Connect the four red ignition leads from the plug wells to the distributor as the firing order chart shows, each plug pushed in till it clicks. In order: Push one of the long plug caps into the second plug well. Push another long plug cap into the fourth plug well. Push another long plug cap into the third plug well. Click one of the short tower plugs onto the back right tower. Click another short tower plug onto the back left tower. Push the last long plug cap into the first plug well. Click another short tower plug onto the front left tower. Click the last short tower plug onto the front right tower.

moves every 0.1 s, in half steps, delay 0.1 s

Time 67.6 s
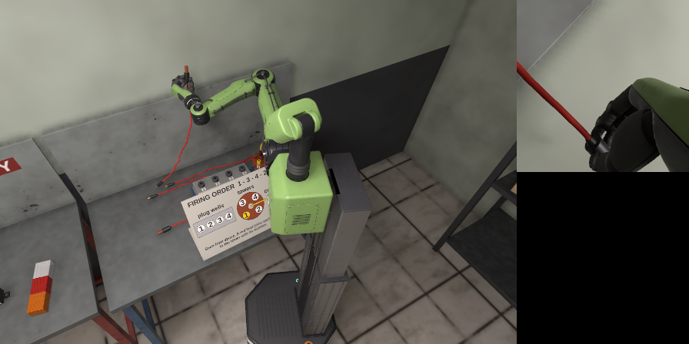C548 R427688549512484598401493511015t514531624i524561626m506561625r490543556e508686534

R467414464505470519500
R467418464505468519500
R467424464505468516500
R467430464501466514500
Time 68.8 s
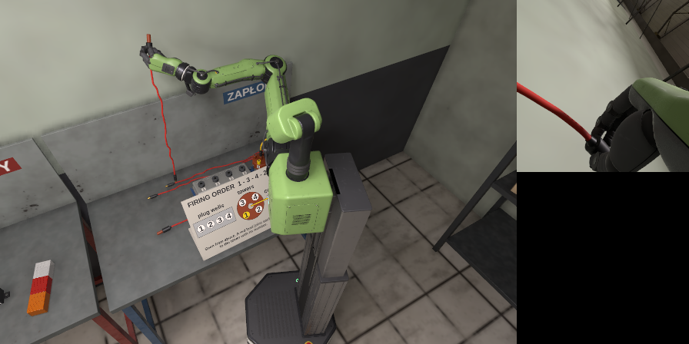C548 R405645526446478581426466442014t514531624i524561626m506561625r490543556e517670530

R490462472498464504500
R496464470499464502500
R499466470500464500500
R502468471500462500500
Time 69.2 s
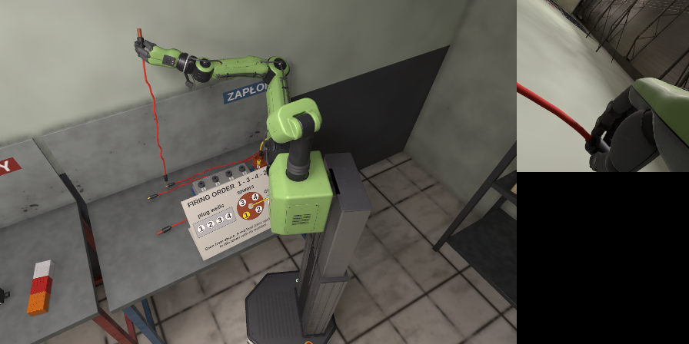C548 R403636518424478561448464423014t514531624i524561626m506561625r490543556e520672531

R508472473502462501500
R513476473502464501500
R516478475501464498500
R522478476502464496500
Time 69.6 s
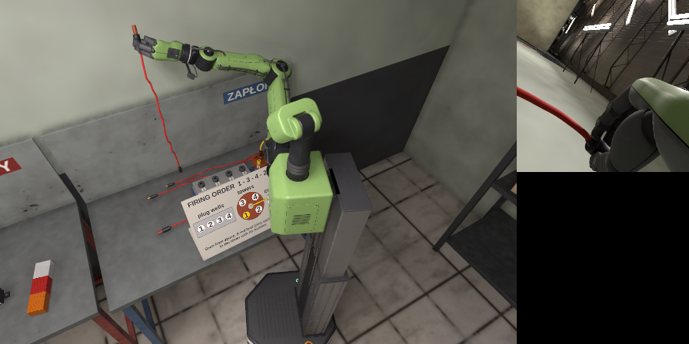C548 R405631512410478538471465411014t513531624i524561626m506561625r490543556e521675533

R527482476504464497500
R533486477504464497500
R536488481504464497500
R541492484505464498500
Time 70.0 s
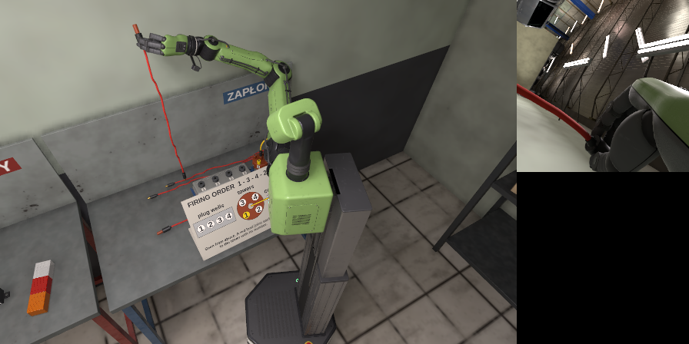C548 R410628506403480514493467406014t513531624i524561626m506561625r490543556e522677533

R544496486506464497500
R548500488506464497500
R551502490509464496500
R555506492509464496500
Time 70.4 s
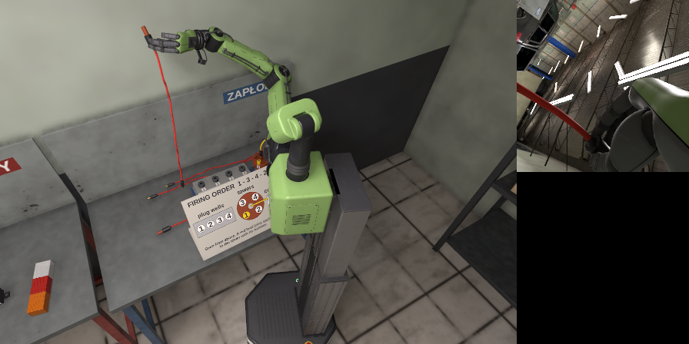C548 R420627502403482487518472406014t513531624i524561626m506561625r490543556e521681534

R557510495511466497500
R560516499511466497500
R555516500511470497500
R545516502509478496500
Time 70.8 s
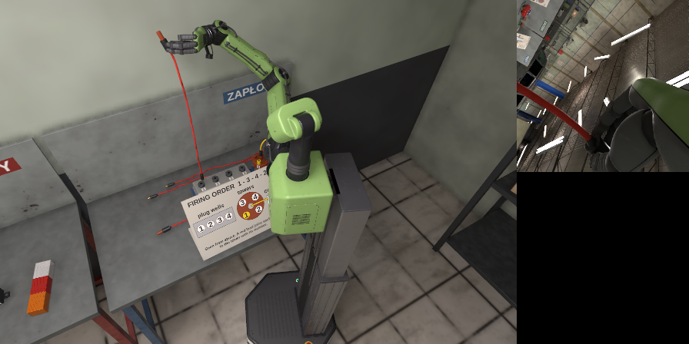C548 R433630501409486461541478412014t513531624i524561626m506561625r490543556e520684535

R534512501508484498500
R525510500505488498500t504523492i497485494m500492497
hold
R503502499
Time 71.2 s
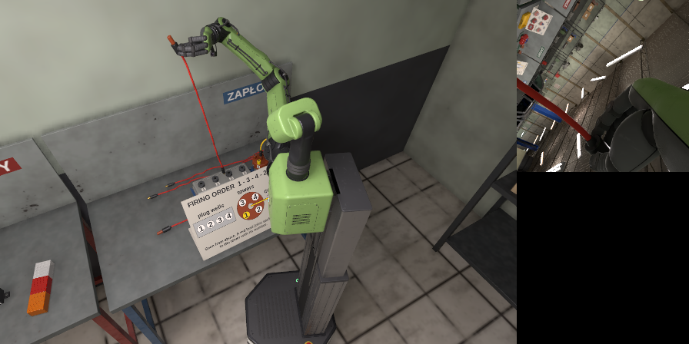C548 R440632501414490450551482416014t513531624i523561626m507561625r490543556e520686535

R501500498500500500500
hold
hold
hold
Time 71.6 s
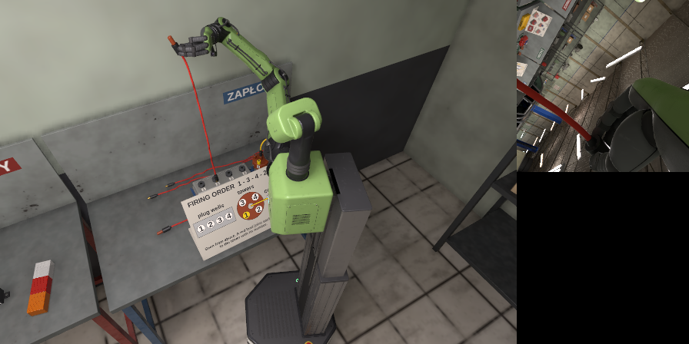C548 R440632501414490450551482416015t513531624i523561626m507561625r490543556e520686535

R501500498
hold
hold
hold
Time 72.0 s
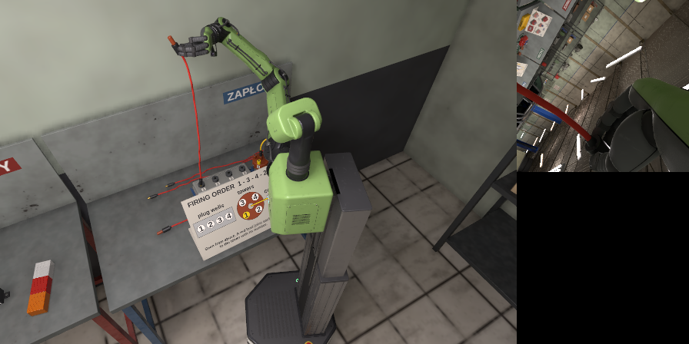C548 R440632501414490450551482416015t513531624i523561626m507561625r490543556e520686535

hold
hold
R501500498
hold
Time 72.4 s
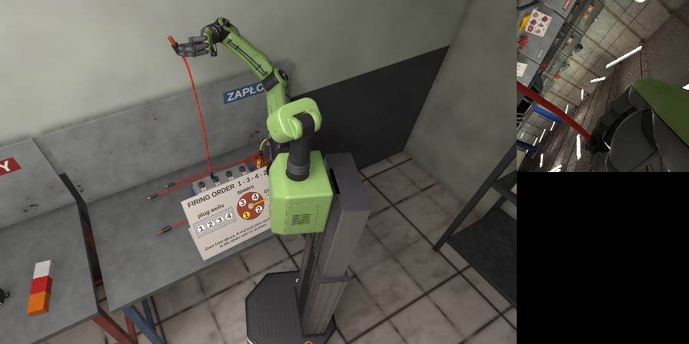C548 R440632501414490450551482416015t513531624i523561626m507561625r490543556e520686535

hold
hold
hold
hold
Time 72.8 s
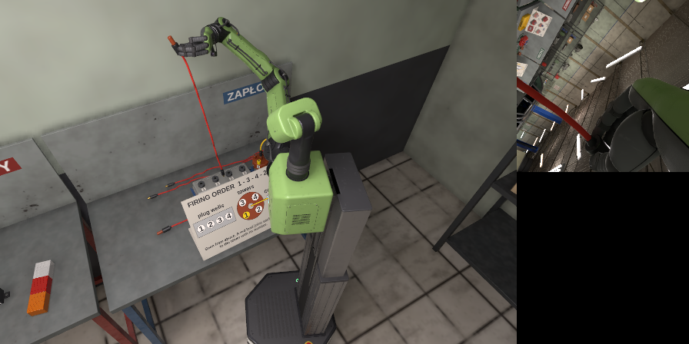C548 R440632501414490450551482416015t513531624i523561626m507561625r490543556e520686535

hold
hold
hold
hold
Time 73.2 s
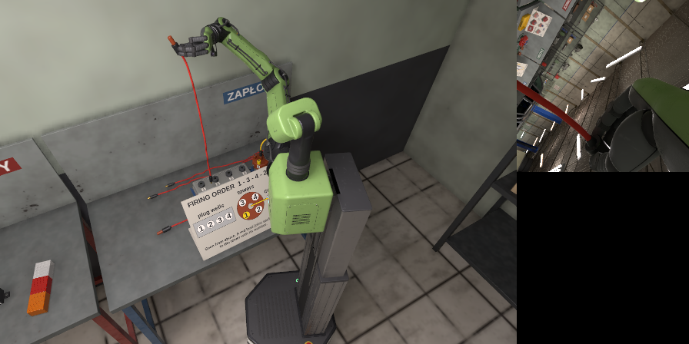C548 R440632501414490450551482416015t513531624i523561626m507561625r490543556e520686535

hold
hold
hold
hold
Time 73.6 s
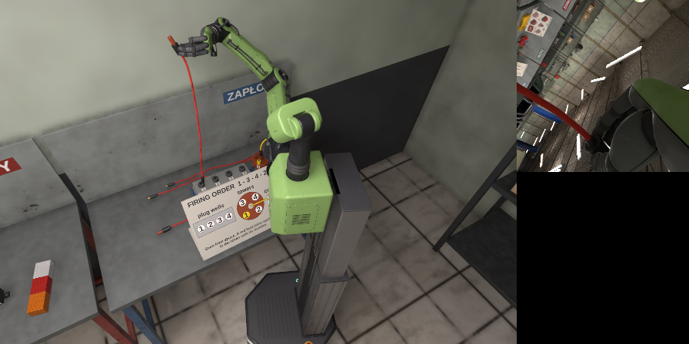C548 R440632501414490450551482416015t513531624i523561626m507561625r490543556e520686535

hold
hold
hold
hold
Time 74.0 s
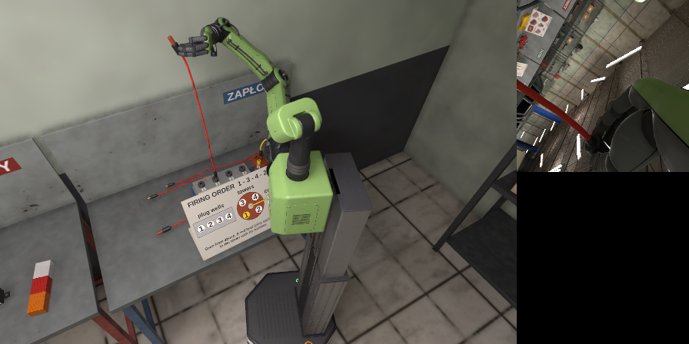C548 R440632501414490450551482416015t513531624i523561626m507561625r490543556e520686535

hold
hold
hold
hold
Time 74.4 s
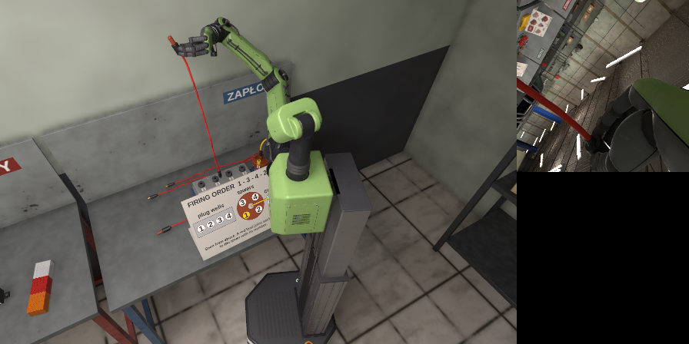C548 R440632501414490450551482416015t513531624i523561626m507561625r490543556e520686535

hold
hold
hold
hold
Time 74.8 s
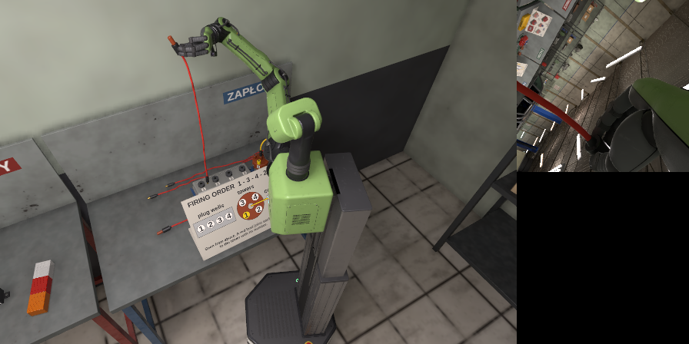C548 R440632501414490450551482416015t513531624i523561626m507561625r490543556e520686535

hold
hold
B497500493
B492500481
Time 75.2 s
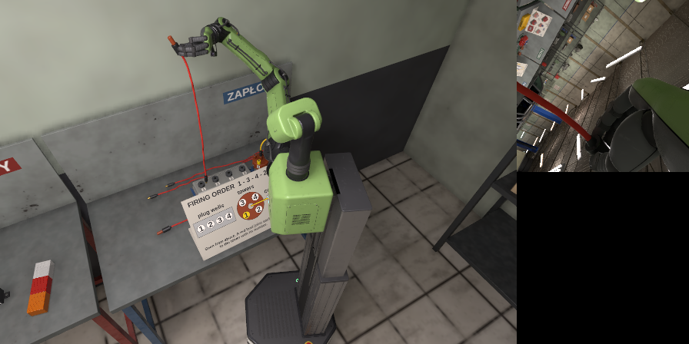C548 R440632501414490450551482416015t513531624i523561626m507561625r490543556e520686535

R507498499 B486500467
B480501454
B475501443
R511496500 B472502436
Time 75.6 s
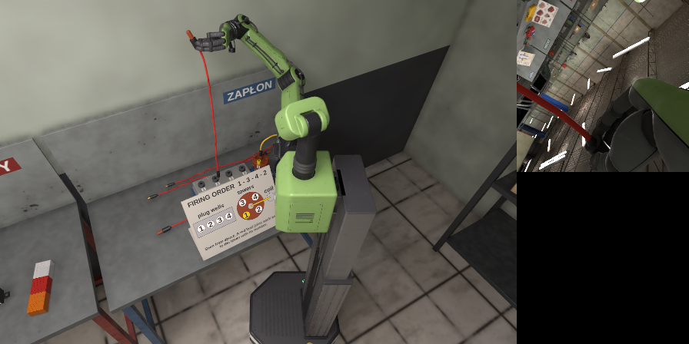C548 R457632512409490460541482411015t513531624i523561626m507561625r490543556e537686537

B470502430
B469502427
R501500496 B468502427
B469502428
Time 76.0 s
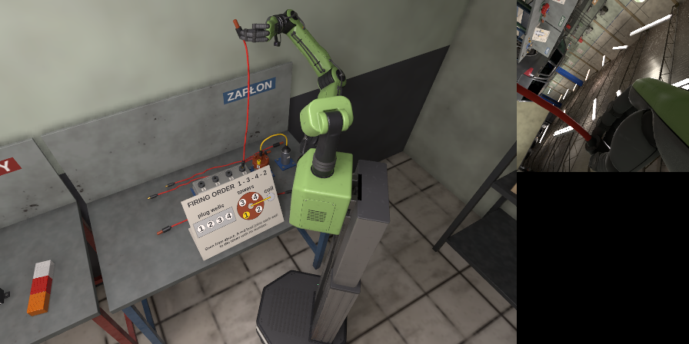C548 R495632528402490480521482404015t513531624i523561626m507561625r490543556e577686535

B471502433
B473502440
B477501449
B483501461
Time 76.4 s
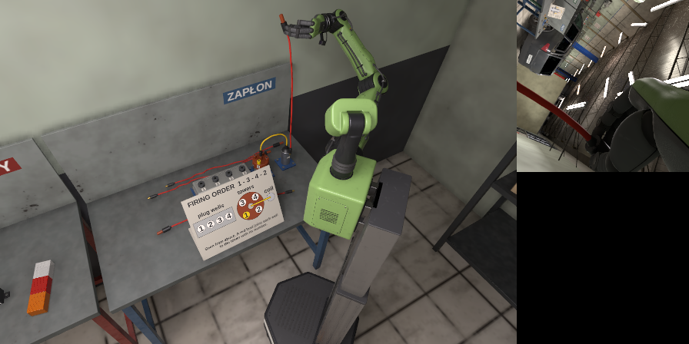C548 R533632535401490500502482402015t513531624i523561626m507561625r490543556e615686526

B489501473
R488502501 B494500486
hold
hold
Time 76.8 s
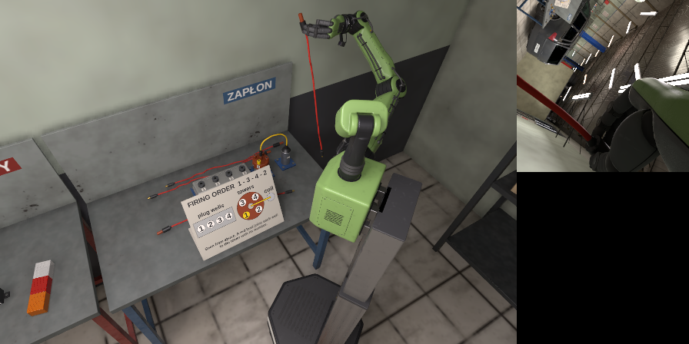C548 R546632535401490507495482402014t513531624i523561626m507561625r490543556e630686519

R496502498
hold
hold
hold
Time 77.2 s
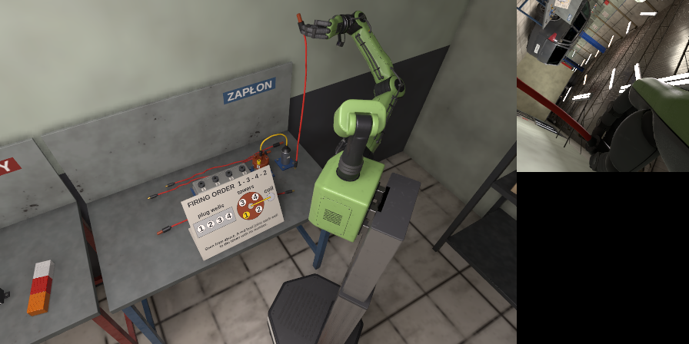C548 R544632535401490507495482402015t513531624i523561626m507561625r490543556e630686519

hold
R498500500500500500500
Rt505523492i498486495
hold
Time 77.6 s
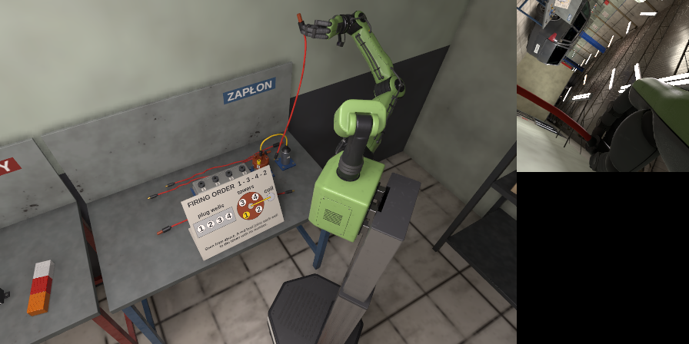C548 R544632536401490507495482402015t513531624i523561626m507561625r490543556e630686519

R502506502500498498500
R505520510498492496500
R508536517497488494500
R510552525497482492500
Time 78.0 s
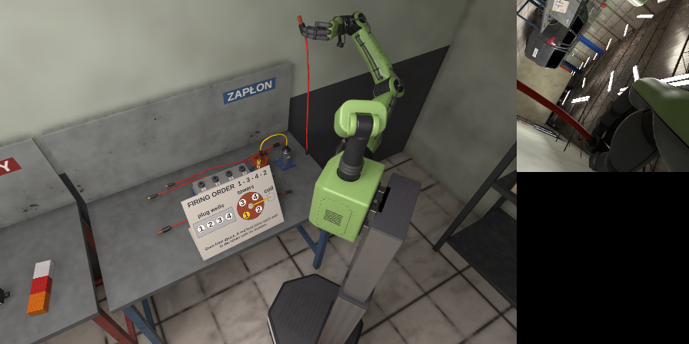C548 R546637537400492502500481402015t514531624i523561626m507561625r490543556e628688520

R513564527495480492500
R513570527493480493500
R512574523493480491500
R508574519493478491500
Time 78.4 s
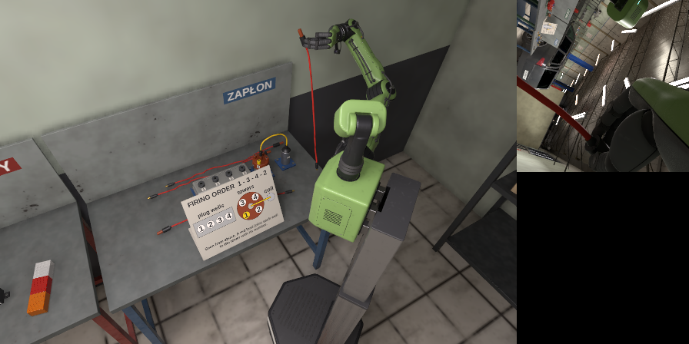C548 R549652543401498487514476404015t514531624i523561626m507561625r490543556e623695524

R502576516491480493500
R497578512489482493500
R491578509487482493500
R486576505485484495500
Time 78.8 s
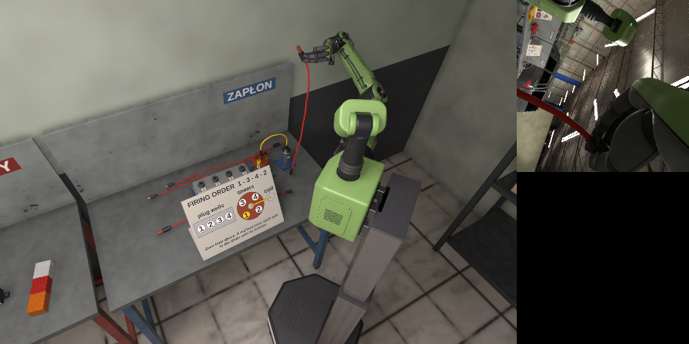C548 R548669546404500472527467409015t514531624i523561626m507561625r490543556e618704527

R480576500485484495500
R475576494485486495500
R471572493484488496500
R469570489482488496500t503517495i499489497m499495499
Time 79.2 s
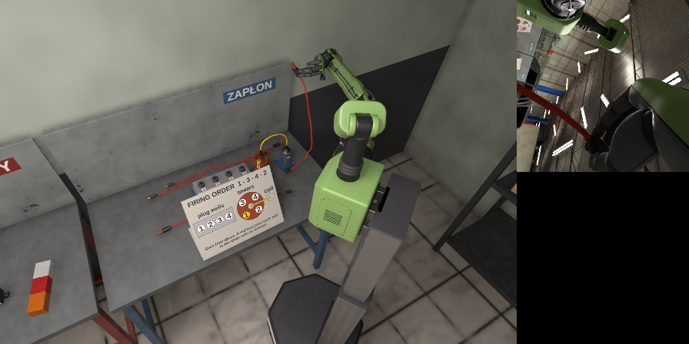C548 R543686545408498462535456417015t514531624i523561626m507561625r490543556e613716528

R466570483482488496500
R464568479482490496500i499489496m499495498
R464566477480492496500
R465566473480492496500
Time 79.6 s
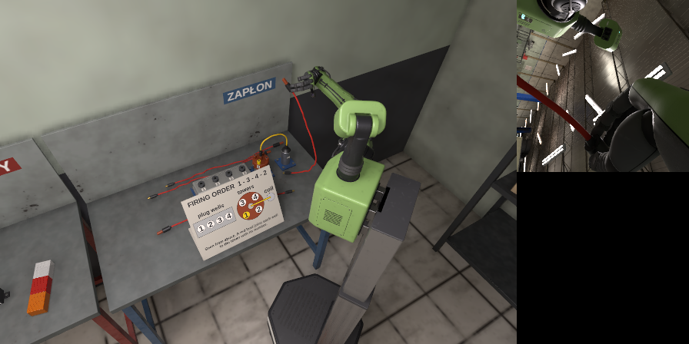C548 R536701541411494455540443428015t514531624i525561626m506561625r490543556e609728526

R465566469478494498500
R465564467478494498500
R469558467478496496500
R475552466480496496500t503518494
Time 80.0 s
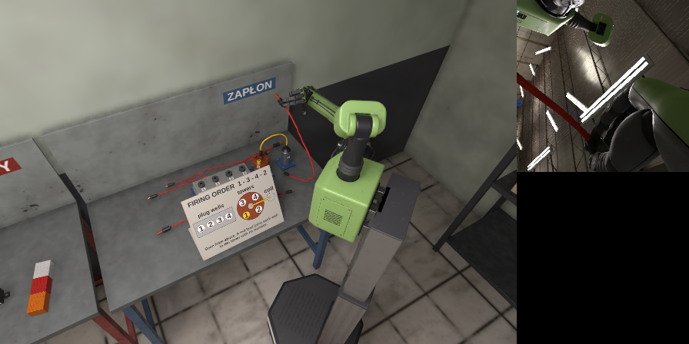C548 R529713535413489453542433439015t514531624i525561626m506561625r490543556e606738523

R481540470484498498500
R486530477488498497500
R492520483492498499500
Rt503517495
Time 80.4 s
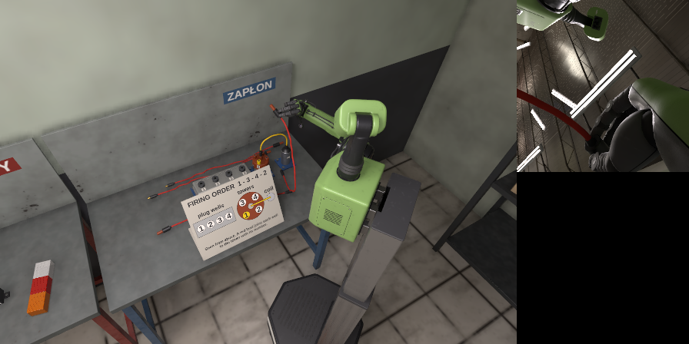C548 R525722529413485452542425448015t514531624i525561626m506561625r490543556e606746518

hold
R500498500
hold
hold
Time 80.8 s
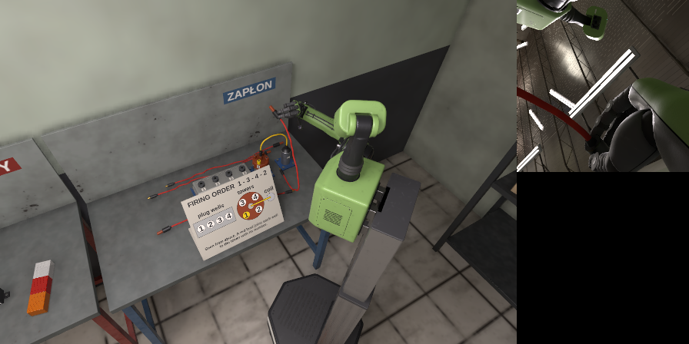C548 R525722529414484452542425449015t514531624i525561626m506561625r490543556e605748518

hold
hold
hold
hold
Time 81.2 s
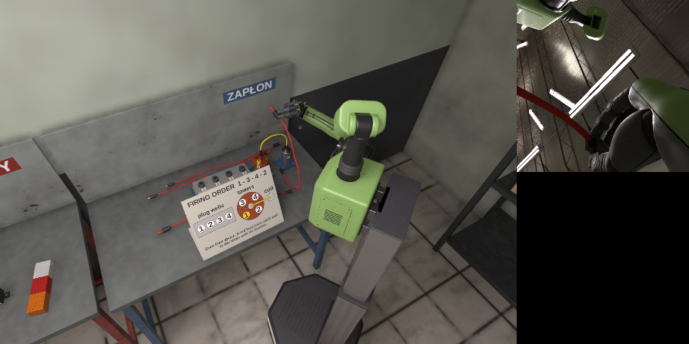C548 R525722529414484452542425449015t514531624i525561626m506561625r490543556e605748518

hold
R506478497506496501500
R514452497515490505500
R522430496521486506500
R528418495523486506500
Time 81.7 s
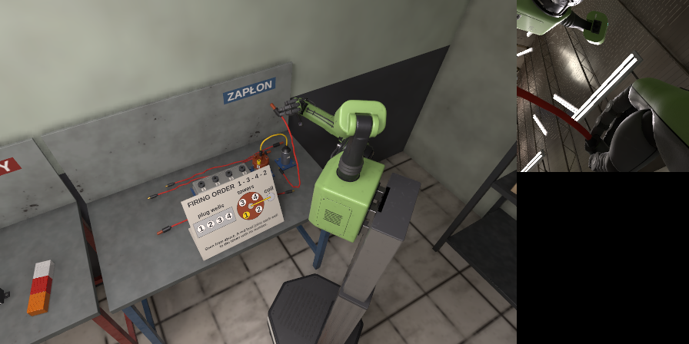C548 R526717528416486448545428447015t514531624i525561626m506561625r490543556e605745520

R532414497525488506500
R534416499527490506500
R532418503525494506500t503519494i497488496m500494498
R533418507523498506500t503522492i497487495m500493497
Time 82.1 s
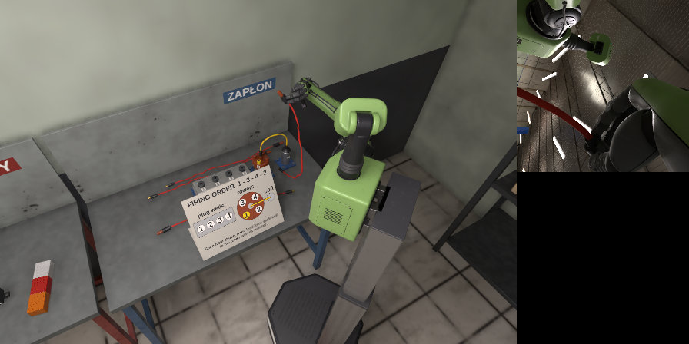C548 R533699527421493439553441439015t514531624i525561626m506561625r490543556e605732525

R533422509521504506500t504524492i497486495m500492497
R533424509517508506500
R531428509513508507500e507466509
R529434511511510507500
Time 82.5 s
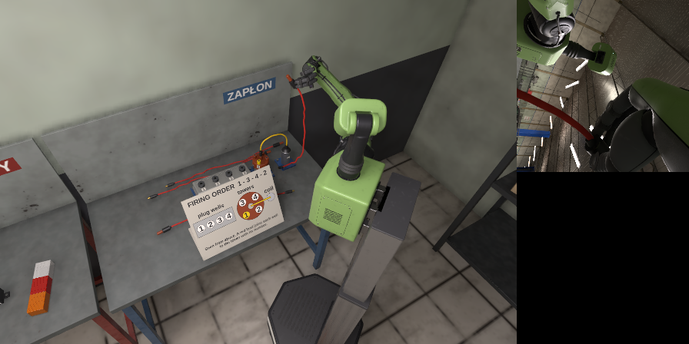C548 R542680529419500441553455428014t514531624i524561626m507561625r490543556e607719529

R527440511509510509500
R527446508507510507500
R525450508503508506500
R519460510498506504500
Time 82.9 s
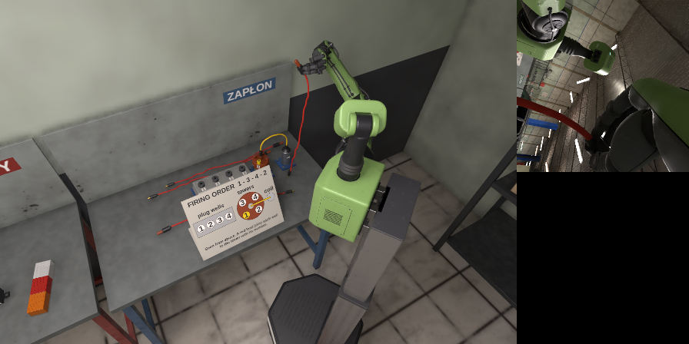C548 R548667532415499447549463421014t514531624i524561626m507561625r490543556e609712530

R499488510490498501500
R478518506484488496500
R466534503481484494500
R464540499483484494500
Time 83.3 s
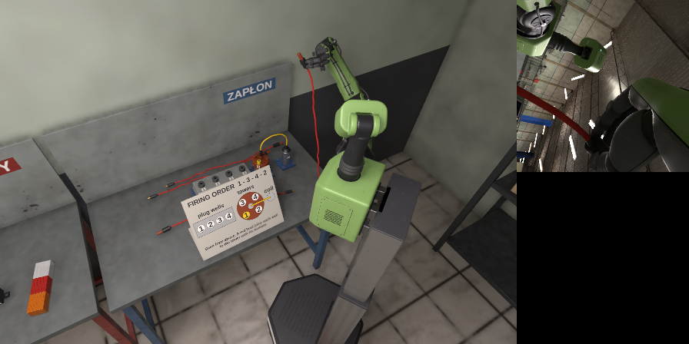C548 R548665533417496445551458425014t514531624i524561626m507561625r490543556e605714530

R465542495485484493500
R469544491485484493500
R469546489485486493500
R469548489485486491500
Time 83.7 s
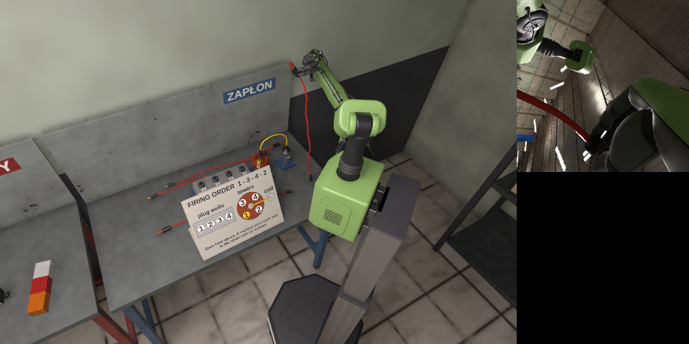C548 R541675532424492436557447438014t514531624i524561626m507561625r490543556e597723530

R471548487485484491500
R472548485485484493500t504516495i498488496m499494498
R474546484487486493500
R479540486487486495500
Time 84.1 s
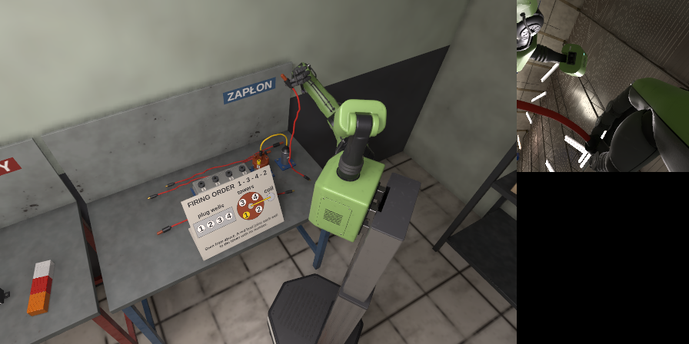C548 R534685530431489428561437452015t514531624i524561626m507561625r490543556e591733528

R483530488489490495500
R487522489494494497500
R495512494498496498500
hold
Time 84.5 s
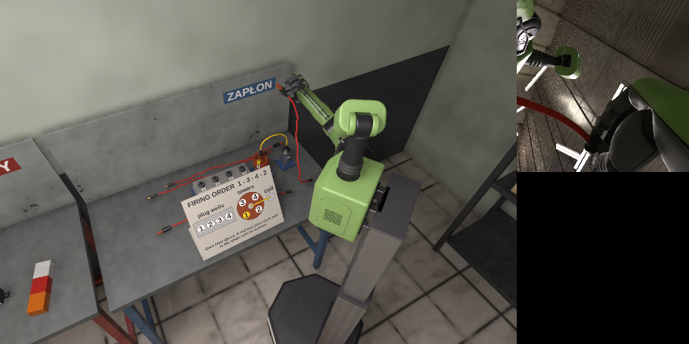C548 R530693527437485424562431462015t514531625i525561626m506561625r490543556e587740525

hold
hold
hold
hold
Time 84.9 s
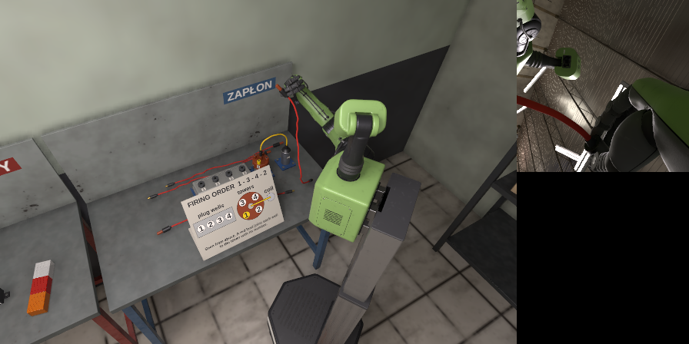C548 R530693527437485424562431462015t514531625i525561626m506561625r490543556e587739525

hold
hold
hold
hold
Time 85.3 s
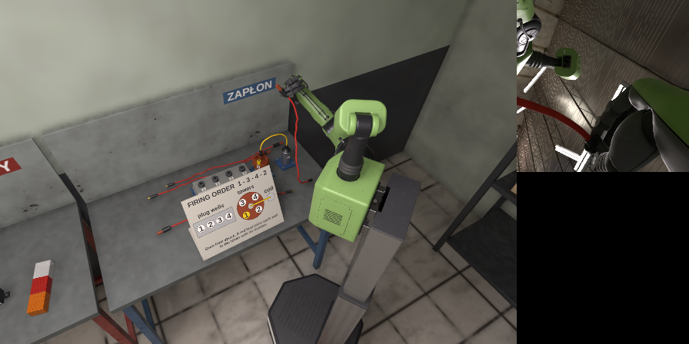C548 R530693527437485424562431462015t514531625i525561626m506561625r490543556e587739525

hold
hold
hold
B502500504
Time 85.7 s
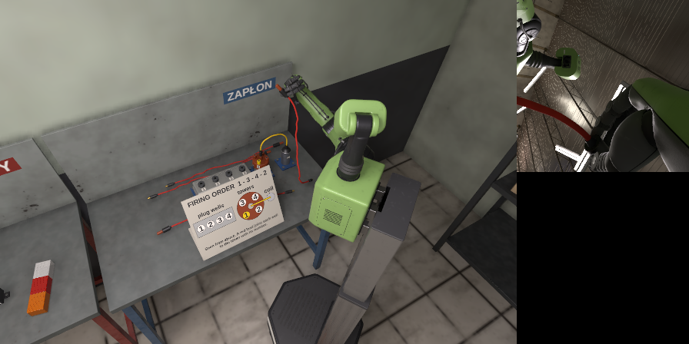C548 R530693527437485424562431462015t514531625i525561626m506561625r490543556e587739525

B507500515
B515500529
R490502499 B522501544
B528501556
